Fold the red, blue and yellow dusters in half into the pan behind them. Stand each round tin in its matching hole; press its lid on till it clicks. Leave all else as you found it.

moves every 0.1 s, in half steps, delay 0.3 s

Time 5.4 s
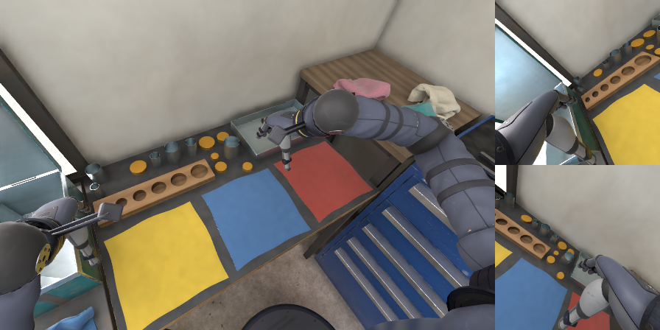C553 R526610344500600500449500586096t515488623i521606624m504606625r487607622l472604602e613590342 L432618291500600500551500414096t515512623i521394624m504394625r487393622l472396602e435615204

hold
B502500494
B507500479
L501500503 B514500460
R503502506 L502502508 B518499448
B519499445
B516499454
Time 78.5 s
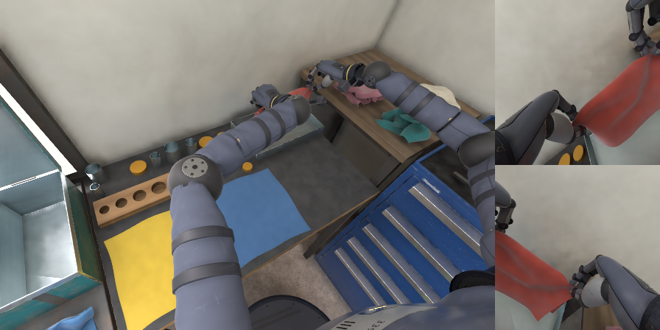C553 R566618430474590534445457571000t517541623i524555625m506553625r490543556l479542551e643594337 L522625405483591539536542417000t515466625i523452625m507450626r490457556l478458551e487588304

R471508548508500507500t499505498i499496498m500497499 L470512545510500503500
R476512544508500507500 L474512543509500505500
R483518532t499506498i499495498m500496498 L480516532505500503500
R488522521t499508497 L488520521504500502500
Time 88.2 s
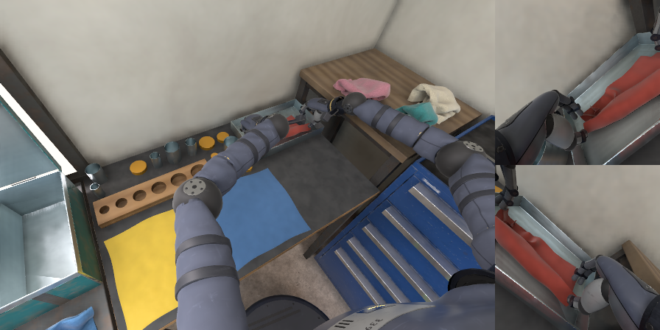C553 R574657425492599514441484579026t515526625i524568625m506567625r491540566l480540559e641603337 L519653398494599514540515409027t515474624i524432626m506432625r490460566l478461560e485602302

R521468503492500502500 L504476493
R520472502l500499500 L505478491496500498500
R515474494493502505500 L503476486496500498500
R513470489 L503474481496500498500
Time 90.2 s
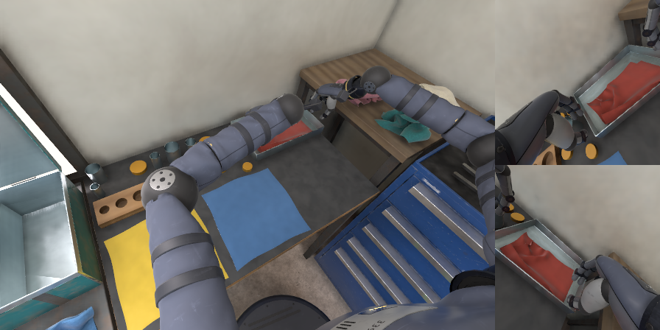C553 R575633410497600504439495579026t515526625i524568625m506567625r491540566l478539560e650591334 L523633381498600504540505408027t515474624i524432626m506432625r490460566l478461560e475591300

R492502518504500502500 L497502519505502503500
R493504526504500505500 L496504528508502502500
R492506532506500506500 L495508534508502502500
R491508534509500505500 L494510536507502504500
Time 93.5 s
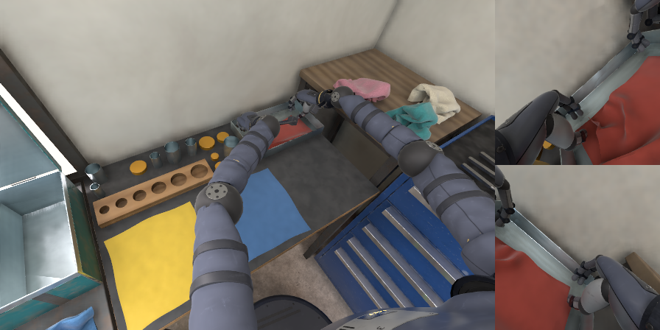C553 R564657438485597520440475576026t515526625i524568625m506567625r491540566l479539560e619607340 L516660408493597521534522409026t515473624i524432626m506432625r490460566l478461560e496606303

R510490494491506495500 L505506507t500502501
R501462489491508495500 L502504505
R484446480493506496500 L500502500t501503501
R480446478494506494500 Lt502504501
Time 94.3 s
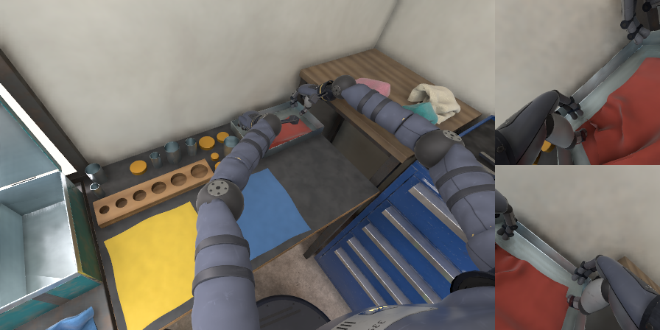C553 R563646432492599513445485582026t515526625i524568625m506567625r491540566l479539560e625598341 L517660409493598520534522409026t516473625i524432626m506432625r490460566l478461560e496606303

R500500500 L500502500
R501500498 L502502501
hold
R502502501
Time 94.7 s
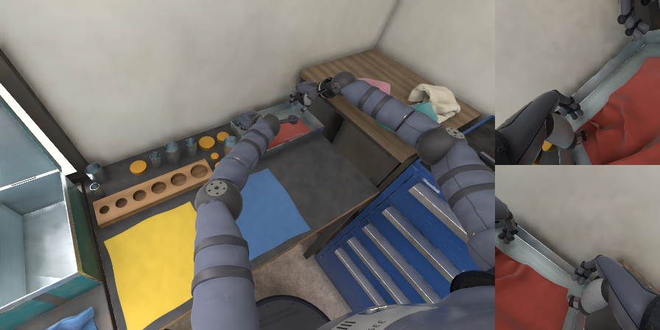C553 R562645432492599512446486583026t515526625i524568625m506567625r491540566l479539560e625597341 L517660409492598520534522409027t516474624i524432626m506432625r490460566l478461560e495606303

hold
Lt499502501
hold
L500504500
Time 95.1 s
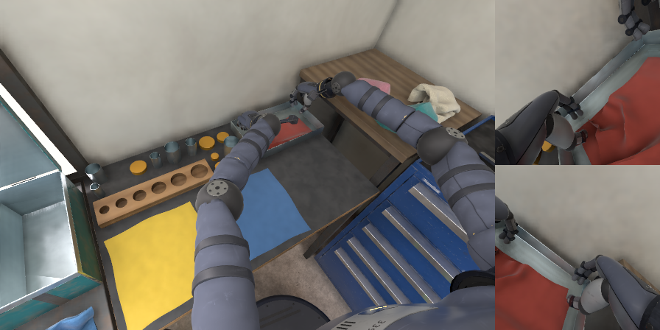C553 R562645432492599512446486583026t515526625i524568625m506567625r491540566l479539560e625597341 L517660409492598520534522409027t515474624i524432626m506432625r490460566l478461560e496606303

L500506500
L499508502t500502500
L497510501
L496510503
L495510504
L495510504
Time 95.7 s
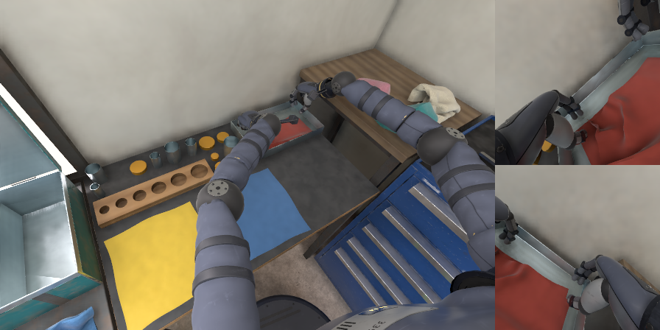C553 R562645432492599512446486583026t515526625i524568625m506567625r491540566l479539560e625597341 L517660409492598520534522409027t514474625i524432626m506432625r490460566l478461560e496606303

L494510506
L493510508t501502500
L493510508
L495508509
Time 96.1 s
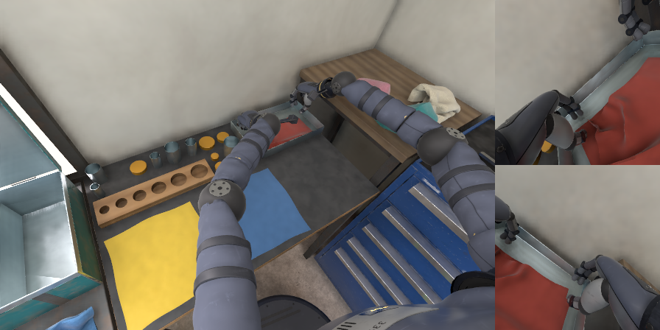C553 R562645432492599512446486583026t515526625i524568625m506567625r491540566l479539560e625597341 L517660409493598520534522409026t514474624i524432626m506432625r490460566l478461560e498606303

L494508511t501503501
L492508510
L492508510
L492508510
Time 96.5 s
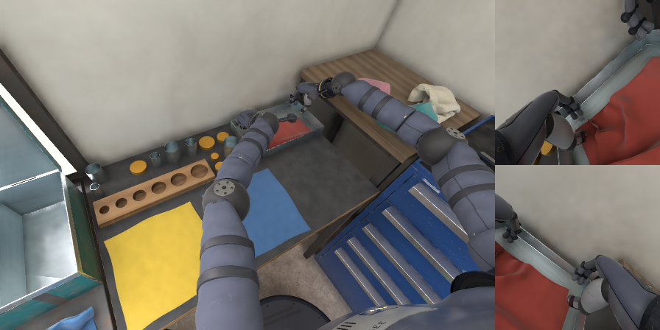C553 R562645432492599512446486583026t515526625i524568625m506567625r491540566l479539560e625597341 L516660411493598520534522409026t515474624i524432626m506432625r490460566l478461560e501605304

L492510510
L495510509
hold
L496510503
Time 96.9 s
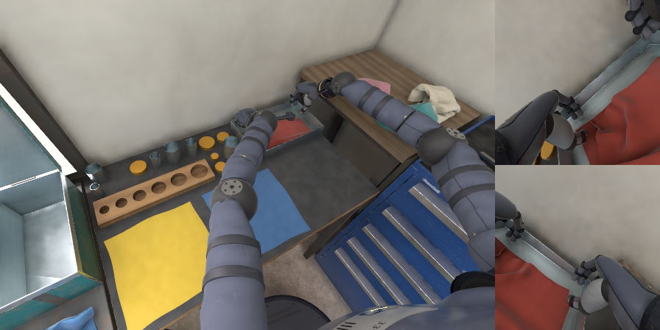C553 R562645432492599512446486583026t515526625i524568625m506567625r491540566l479539560e625597341 L515660413493598520534521408027t515474624i524432626m506432625r490460566l478461560e505605304

hold
Lt500502501
hold
Lt500507501i500496500m500496500
L499506502501502503500t500517501i500488500m500488500
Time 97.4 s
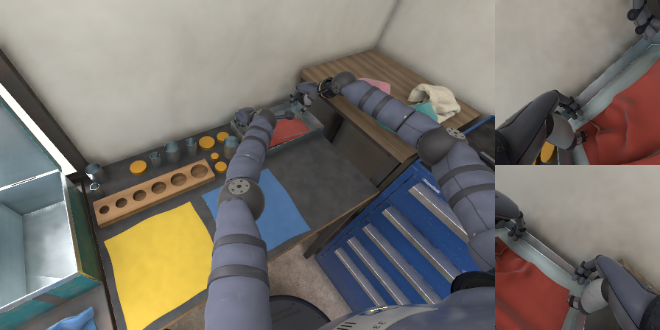C553 R562645432492599512446486583026t515526625i524568625m506567625r491540566l479539560e625597341 L514660413493598520534522409026t515473624i524432626m506432625r490460566l478461560e506604304

L500502500502506505500t500519500m500489500
L505494496504510509500t499520500
L506488494505514512500t500516499m500494500
L510484494507520513500t500510499
L513480493506522515500t500501500m500499500e460486498
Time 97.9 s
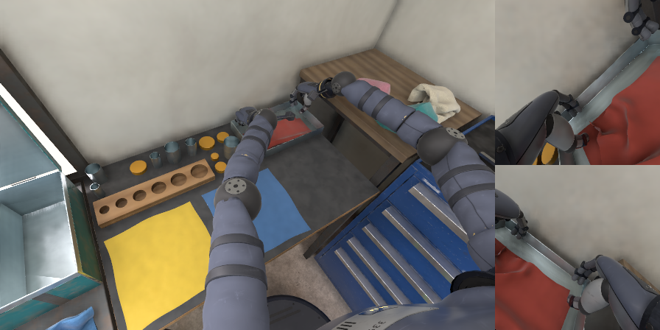C553 R562645432492599512446486583026t515526625i524568625m506567625r491540566l479539560e625597341 L515659413490597522530524408051t515487625i524421626m506422625r490460566l478461560e502605304

L511484492503524515500t500493500m500501500
L512490495502524513500t500490500
L510496499502526513500t500492500
L510498499501528514500
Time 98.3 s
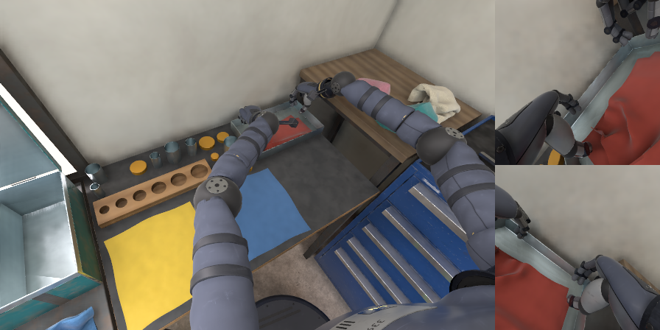C553 R562645432492599512446486583026t515526625i524568625m506567625r491540566l479539560e625597341 L517655412483594528509530405057t515492624i524420626m506420625r490460566l478461560e494603303

L510498499499528513500
L510498499500526512500
L510498499499528511500
L510498499498528512500
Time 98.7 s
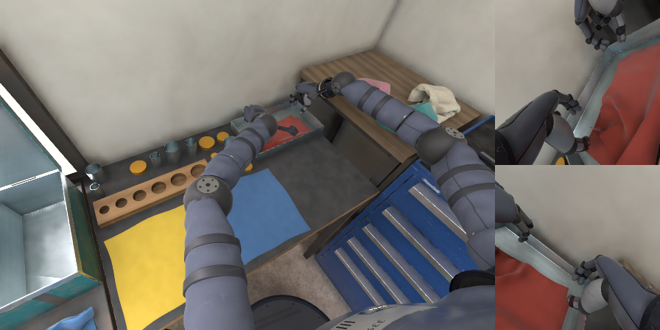C553 R562645432492599512446486583026t515526625i524568625m506567625r491540566l479539560e625597341 L519655412480593532489530405051t515486624i524420626m506421625r490460566l478461560e490602303

L507498499498528512500e493506496
L510500499499528511500
L509502500499528511500
L510500499498528512500
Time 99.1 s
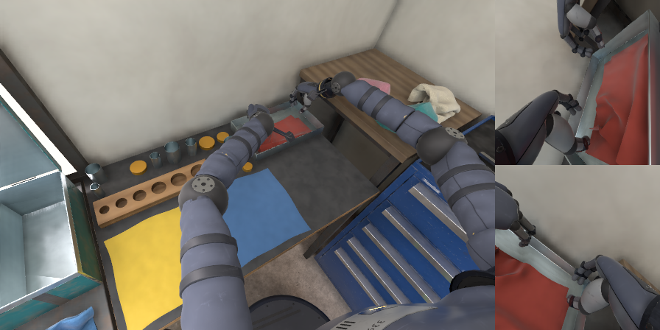C553 R562645432492599512446486583026t515526625i524568625m506567625r491540566l479539560e625597341 L521654412478591536464526410050t515486624i524420626m506421625r490460566l478461560e488602302

L513504498494530515500
L511508497494532515500
L508512498496526511500
L505518498496516507500
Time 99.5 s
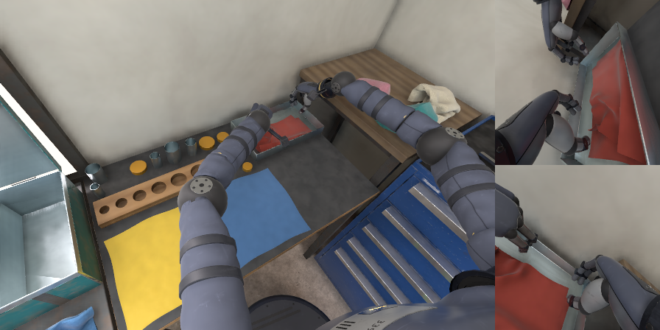C553 R562645432492599512446486583026t515526625i524568625m506567625r491540566l479539560e625597341 L523655412477590538446520418050t515486624i524420626m506421625r490460566l478461560e489602303

L503520499
L501518498
L501514498
L500510500
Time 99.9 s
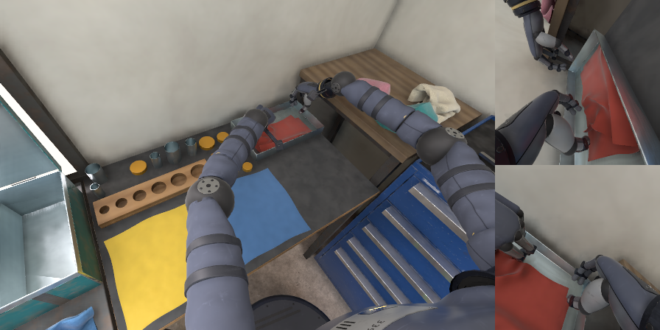C553 R562645432492599512446486583026t515526625i524568625m506567625r491540566l479539560e625597341 L525658412477589538435515426050t515486624i524420626m506421625r490460566l478461560e492604303

hold
R500500500
Lt501500500
L498504499
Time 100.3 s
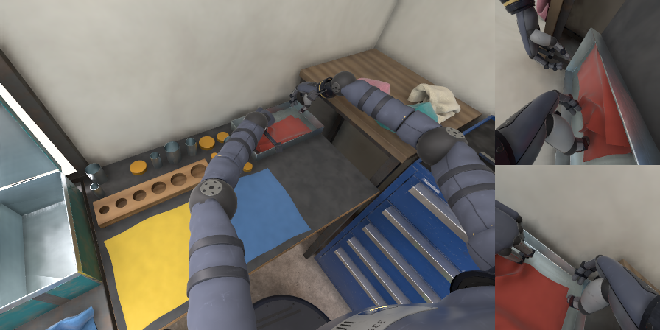C553 R562645432492599512446486583026t515526625i524568625m506567625r491540566l479539560e625597341 L525660411477589538435515426050t514486624i524420626m506421625r490460566l478461560e493605303

Lt502500500
hold
Lt502496501i500505500m500504500
Lt501495500m500505500
L500504500i500506499m500505500
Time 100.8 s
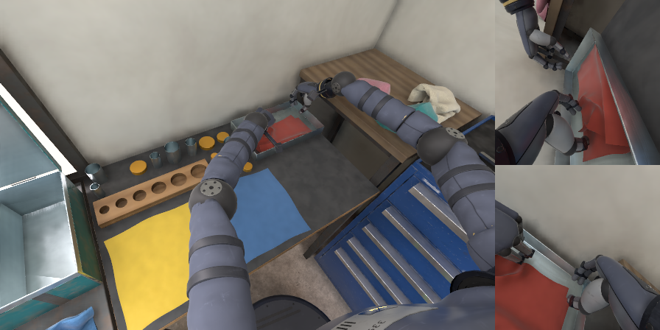C553 R562645432492599512446486583026t515526625i524568625m506567625r491540566l479539560e625597341 L525660411477589538435515426050t514485624i524420626m506421625r490460566l478461560e493605303

Lt501495500i500506500m500505500
Lt501496500i500506500m500505500
Lm500505500
Lt502496500i500506500m500505500
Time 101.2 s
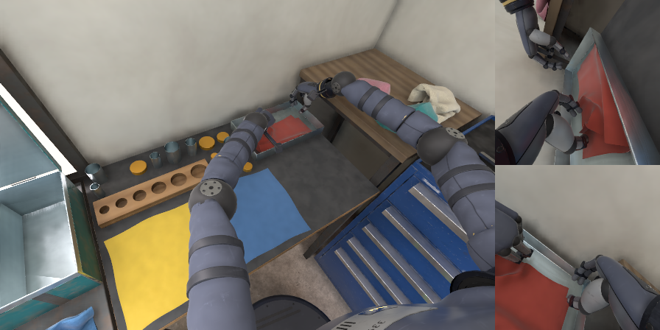C553 R562645432492599512446486583026t515526625i524568625m506567625r491540566l479539560e625597341 L525660411477589538435515426040t514481624i524427625m506426625r490460566l478461560e493605303

Lt502496500i500506500m500505500
Lt502495500i500506500m500505500
Lt501495500i500506500m500505500
Lt501495500i500506500m500505500
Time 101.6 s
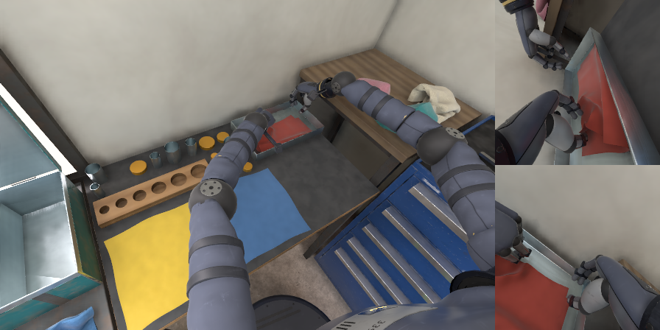C553 R562645432492599512446486583026t515526625i524568625m506567625r491540566l479539560e625597341 L525660411477589538435515426030t514478624i524434626m506433625r490460566l478461560e493605303

Lt501495500i500506500m500505500
Lt501495500i500507499m500505500
Lt501495500i500507499m500505500
Lt501495500i500506500m500505500
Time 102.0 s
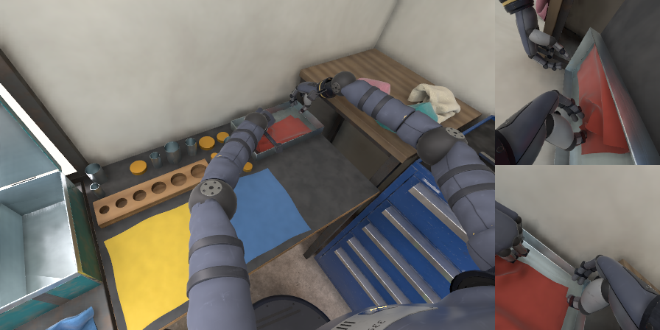C553 R562645432492599512446486583026t515526625i524568625m506567625r491540566l479539560e625597341 L525660411477589538435515426018t514473624i524441626m506439625r490460566l478461560e493605303

Lt500495500i500505500m500505500
Lt500495500i500505499m500505500
Lt500495500i500506499m500505500
Lt500495500m500505500
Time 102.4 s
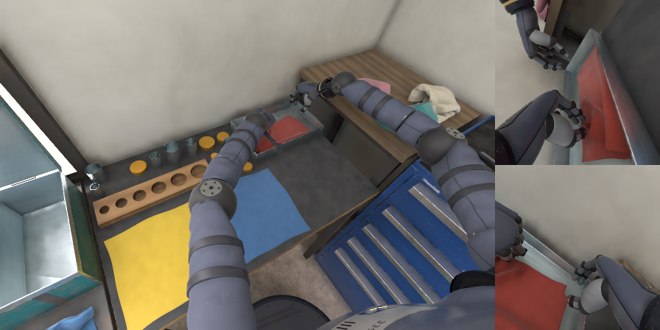C553 R562645432492599512446486583026t515526625i524568625m506567625r491540566l479539560e625597341 L525660411477589538435515426006t515467624i524448626m506445625r490460566l478461560e493605303

Lt500495500m500505500
Lt500494500
Lt500493500
Lt500492499
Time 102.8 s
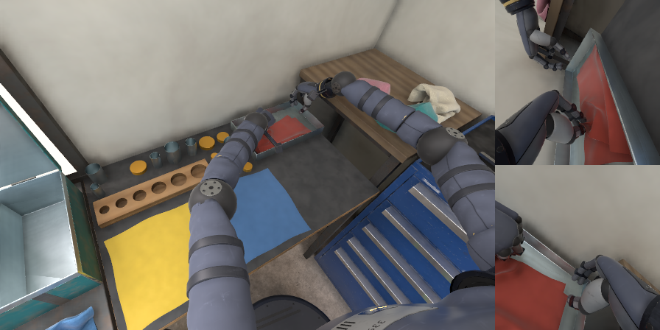C553 R562645432492599512446486583026t515526625i524568625m506567625r491540566l479539560e625597341 L525660411477589538435515426000t515463625i524452625m506452626r490460566l478461560e493605303

Lt501491499
Lt501491497i499502499m500504498
Lt502486494i498505498m499507496r500500497l501500498
Lt502480493i497509497m499509495
